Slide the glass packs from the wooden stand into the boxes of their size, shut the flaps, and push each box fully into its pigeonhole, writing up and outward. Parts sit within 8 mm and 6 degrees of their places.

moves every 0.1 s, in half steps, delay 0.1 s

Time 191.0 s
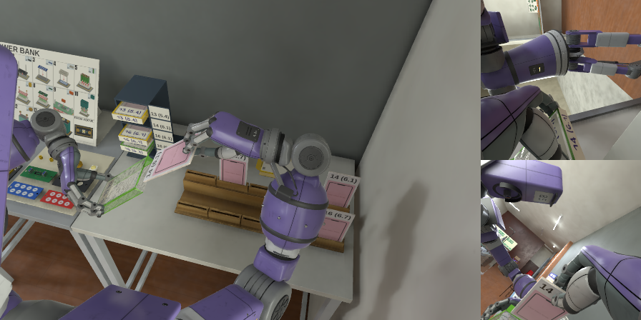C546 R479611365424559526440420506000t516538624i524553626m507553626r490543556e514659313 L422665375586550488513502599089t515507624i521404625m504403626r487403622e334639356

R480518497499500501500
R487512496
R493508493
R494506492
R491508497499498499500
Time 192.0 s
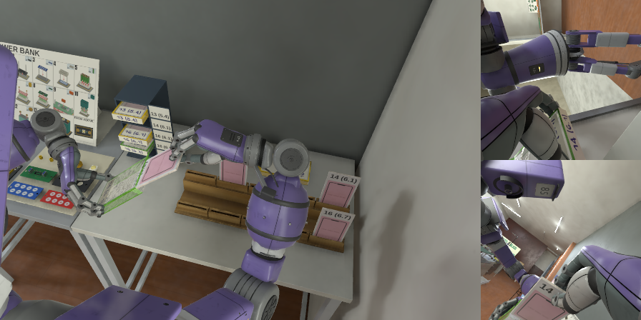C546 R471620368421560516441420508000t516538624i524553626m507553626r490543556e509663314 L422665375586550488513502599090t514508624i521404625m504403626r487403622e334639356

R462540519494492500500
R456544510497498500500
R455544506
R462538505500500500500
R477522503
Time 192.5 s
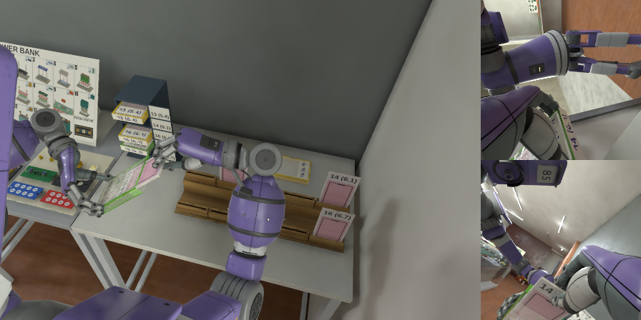C546 R460631372421560509440420508000t516538624i524553626m507553626r490543556e502668314 L422665375586550488513502599090t514508624i521404625m504403626r487403622e334639356

hold
Rt503511496i498493497
hold
R500500500t502509497i498495498m499496498
R497504500t500503499i499498499m500499499
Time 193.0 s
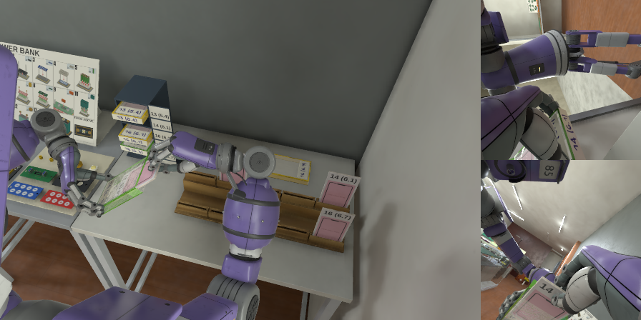C546 R458633372421560509440420508000t516538624i524553626m507553626r490543556e500669314 L422665375586550488513502599090t514508624i521404625m504403626r487403622e334639356

R494506500t500499500i500501500m500501500
R492506500t500499500i500501500m500501500
R496504501t500498500i500502500m500502500 Lt500460502i499529500
R517488500t500498500i500502500m500502500
R545472497499502499500t500495500i500507500m500506500r500499501
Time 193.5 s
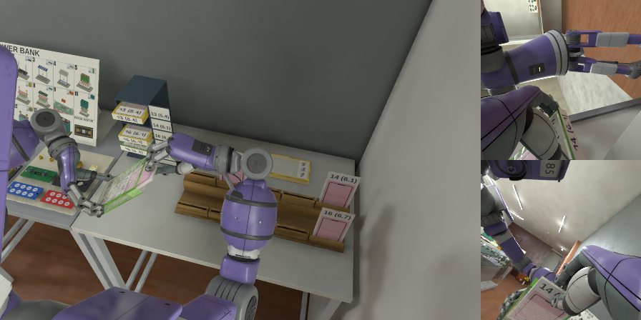C546 R457634372421560509440420508005t516536624i524555626m507556626r490543556e499670313 L422665375586550488513502599090t514508624i521404625m504403626r487403622e334639356

R576470499496516493500t500491500i500511500m500510500r500499505
R599478504491532486500t500493500r500497506
R612490508486546480500i500505500r500498507e563474467
R619500513484554476500r500499505
R620504517483556475500
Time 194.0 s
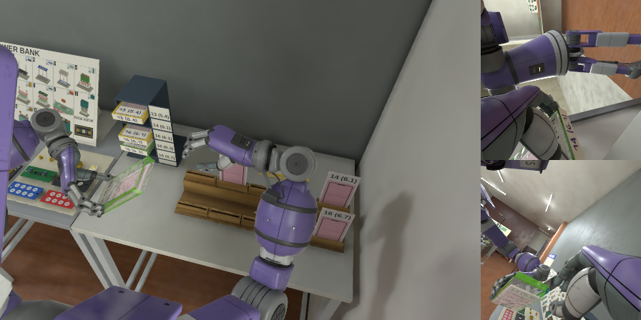C546 R482629374433570524437429532023t516528624i524566626m507566626r490540564e512664310 L422665375586550488513502599090t514508624i521404625m504403626r487403622e334639356

R618506520481554476500
R619508521480556480500r500500501
R619510524479556482500
R619512527474556486500
R615514531473556490500
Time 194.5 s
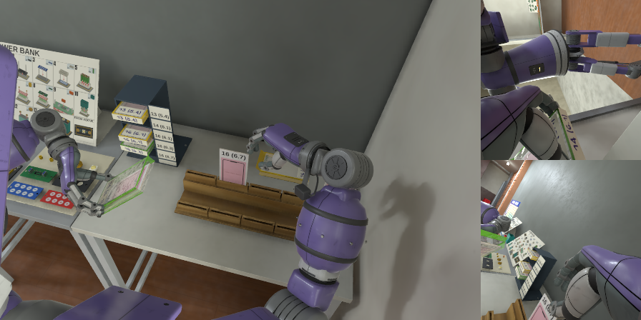C546 R516631380465587535453451574024t516527624i524566626m507566626r490540566e527654299 L422665375586550488513502599090t514508624i521404625m504403626r487403622e334639356

R618520534472556495500
R616528535470554496500
R614538533469552495500
R612544531467550491500
R606552528467544485500
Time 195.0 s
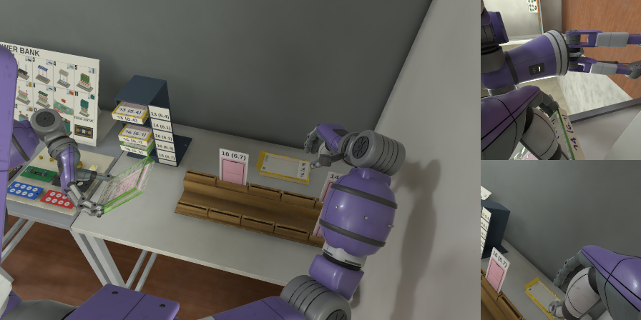C546 R549639389484596521496478597024t516527624i524566626m507566626r490540566e534641300 L422665375586550488513502599090t514508624i521404625m504403626r487403622e334639356

R604560526467540482500
R581566520476530485500
R555572515483522486500
R528568508490512490500
R507554504
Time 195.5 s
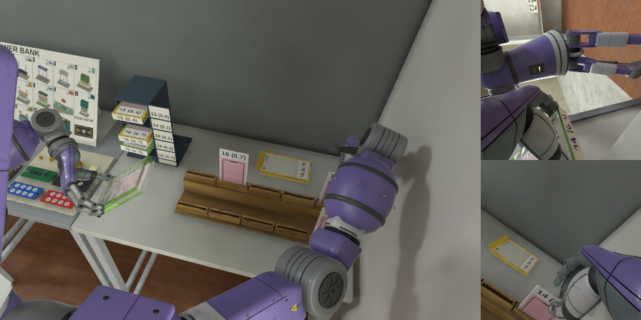C546 R572656393499600500524500597024t516527624i524566626m507566626r490540566e532632310 L422665375586550488513502599090t514508624i521404625m504403626r487403622e334639356

R497532503
R497512503 Lt500461503
hold
hold
Rt499503500i500496500m499496500 Lt500461503m500513500r500505500
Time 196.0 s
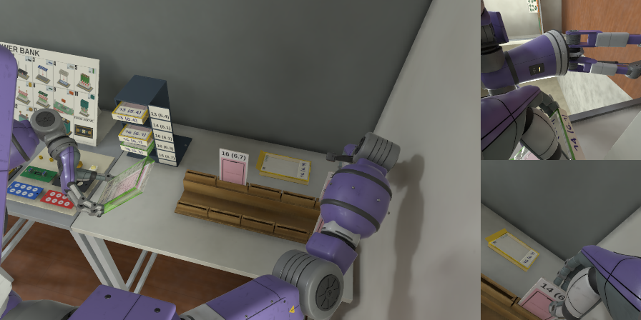C546 R573662393500600500525500597024t516527624i524566626m507566626r490540566e531635310 L422665375586550488513502599091t514509624i521404625m504403626r487403622e334639356

Rt499505500i500494500m499494500
Rt500505500i500494500m500494500
Rt500505500i500494500m500494500
Rt500505500i500494500m500494500
Rt500505500i500494500m500494500
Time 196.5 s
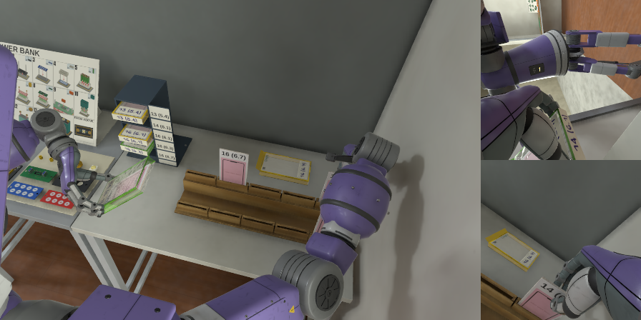C546 R573662393500600500524500597010t515534624i524558626m506558626r490540566e531635310 L422665375586550488513502599090t514509624i521404625m504403626r487403622e334639356

Rt500505500i500493499m500494499
Rt500505500m500495499
Rt500503499i499498499m500498499
Rt501508497i498497499m500497498r500500498
Rt501512495i498495498m499495497r500500497
Rr500500497
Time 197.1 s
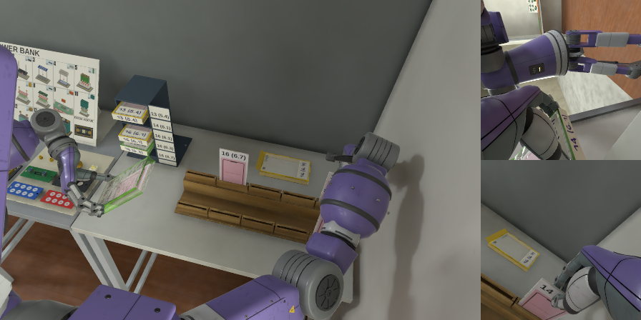C546 R572662393500600500524500597001t515537625i524553626m507553626r490540566e531635310 L422665375586550488513502599090t514509624i521404625m504403626r487403622e334639356

R500496500t501512496i499494498m499494497r500500497
R500472500r500500497
R500444500r500500497
R496410496501498501500r500500497
R489388492503494503500 Lt501462503r500506501
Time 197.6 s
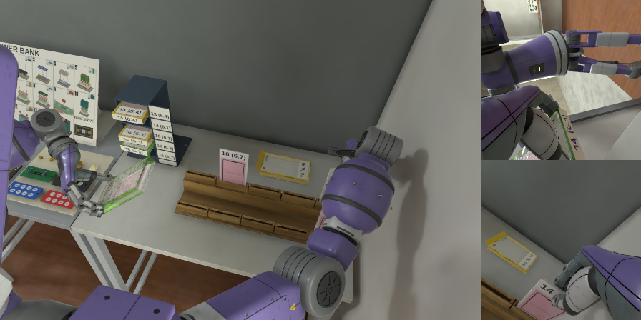C546 R573656393500600500524500597000t515538624i524553626m506553625r490540560e531632311 L422665375586550488513502599090t514509624i521404625m504403626r487403622e334639356

R467388479507486504500r500501497
R443402464513476507500
R420426453521464510500
R405450452527454512500r500501499
R399462455530448515500
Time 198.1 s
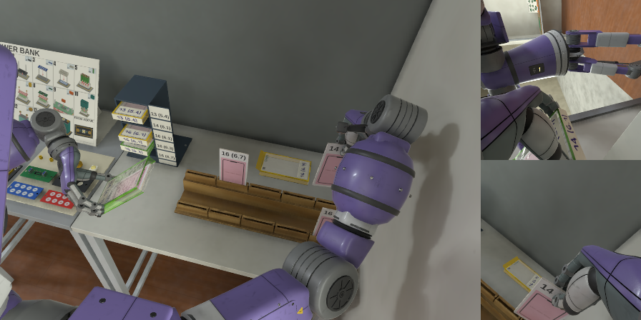C546 R560629386495599511506489599000t515538624i524553626m506553625r490541557e535628307 L422665375586550488513502599090t515509624i521404625m504404626r487404622e334639356

R401466462531446517500 L500500500
R402470466530446518500
R402472469530444518500
R402472472533444518500
R402472472533444518500
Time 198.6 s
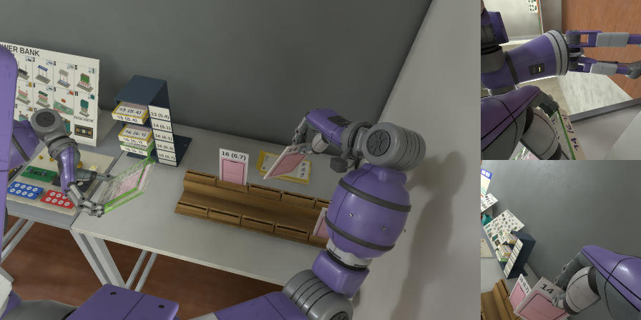C546 R532619376471591531463460584000t515538624i524553626m506553625r490542556e534640301 L422665375586550488513502599090t515509624i521404625m504404626r487404622e334639356

R403472473531444517500
R404472476531444517500e473524524
R402472474531444517500e472522529
R402474474531446517500e461524540
R402484480527450515500
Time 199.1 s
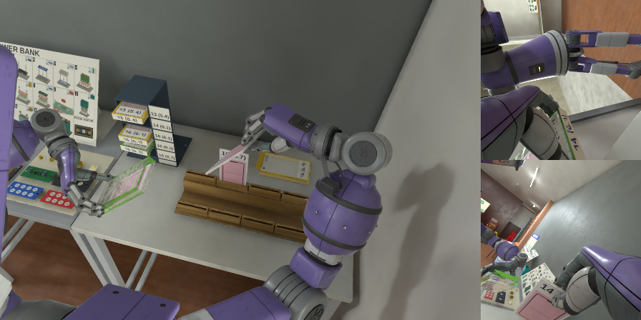C546 R504610369442574534437433539000t515538624i524553626m506553625r490542556e526648308 L422665375586550488513502599090t515509624i521404625m504404626r487404622e334639356

R406496484524458512500
R423514490516472510500 Lt499462503i499529500r501505500
R448524496506488506500
R473518499
hold
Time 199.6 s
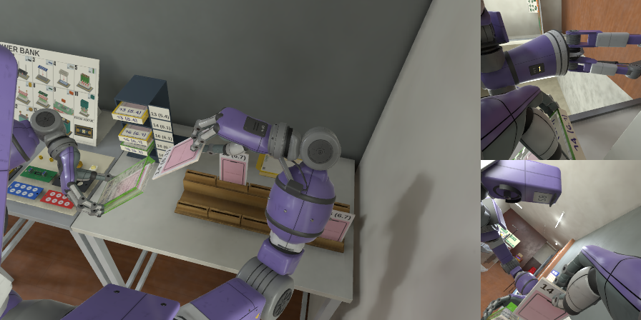C546 R482610365426563525436423506000t515538624i524553626m506553625r490542556e514657315 L422665375586550488513502599090t515509624i521404625m504404626r488404622e334639356

R500500500
hold
hold
R497502500500496506500i498493497r500501500
R493508502500494508500
R484516502499496507500
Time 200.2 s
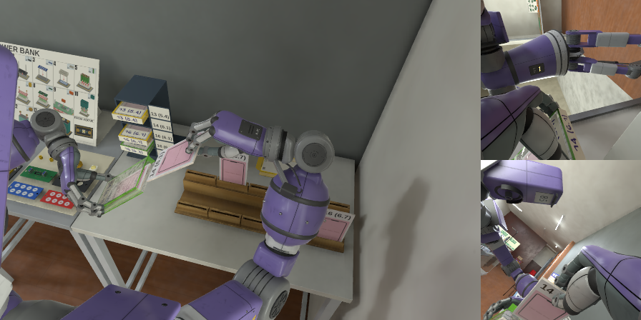C546 R480611365424561524439421505000t515538624i524552625m506553625r490543556e513658315 L422665375586550488513502599090t514509624i521404625m504404626r488403622e334639356

R479520502500500503500
R480518497
R486512495
R491506492
R494506492
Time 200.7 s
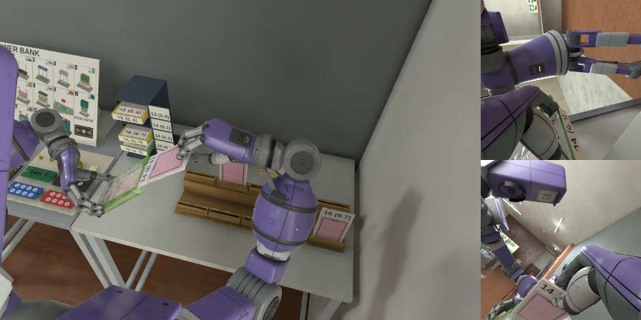C546 R475615364423559524440420505000t515538624i524552625m506553625r490543556e510663314 L422665375586550488513502599090t514509624i521404625m504404626r488403622e334639356

R493508499497496500500
R492510509496494501500
R488516521493490502500
R483522531489488500500
R476528533487488502500
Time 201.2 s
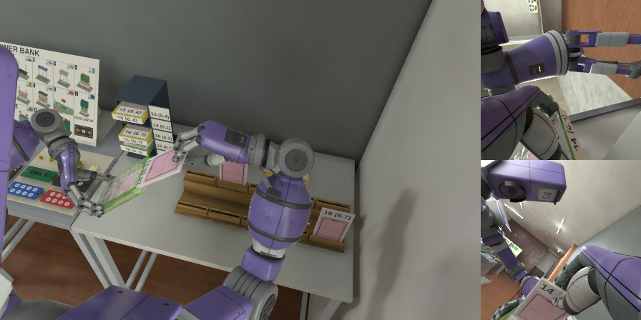C546 R473618366421559516441420505000t515538624i524552625m506553625r490543556e508663315 L422665375586550488513502599090t514509624i521404625m504404626r488403622e334639356

R469534529489488500500
R461540520494492500500
R453544510497496500500
R455544506
R463536503
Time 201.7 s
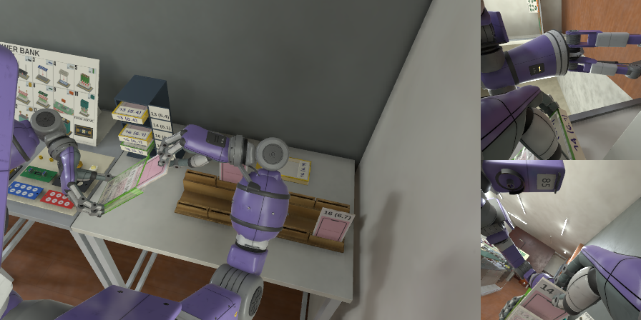C546 R462629371420560506440420506000t515538624i524552625m506553625r490543556e502666317 L422665375586550488513502599090t514509624i521404625m504404626r488403622e334639356

R477522500
hold
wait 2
Lr500506501
R500500500t501509497i499495498m500496498
R497504500t500503499i500498499m500499499
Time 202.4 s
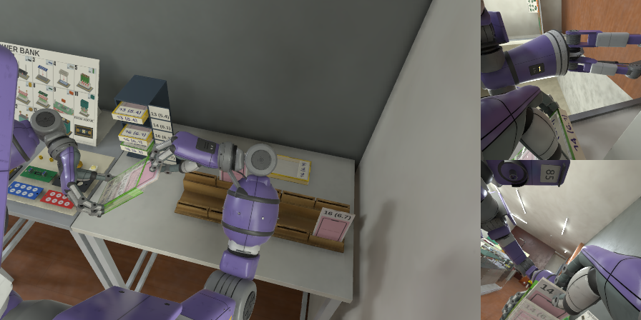C546 R458633372420560506440420506000t515538624i524552625m506553625r490543556e499669316 L422665375586550488513502599090t514509624i521404625m504404626r487403622e334639356

R493506502t500499500i500501500m500501500
R493506502t500499500i500501500m500501500
R493504502t500498500i500502500m500502500
R489496503500502489500t500498500i500502500m500502500
R484488504500502480500t500495500i500507500m500507500r500499502
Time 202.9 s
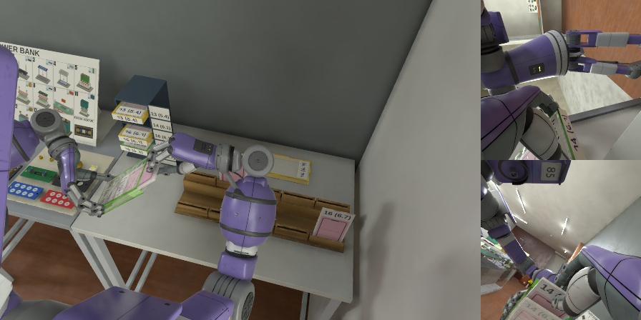C546 R457634372421561506440420506005t514535624i524554625m506555626r490543556e498670315 L422665375586550488513502599090t514509624i521404625m504404626r487404622e334639356

R479486505t500491500i500511500m500510500r500499505
R475492503t501493500r500497506
R473506502t501497500r500498506
R477516503r500499505
R492520500
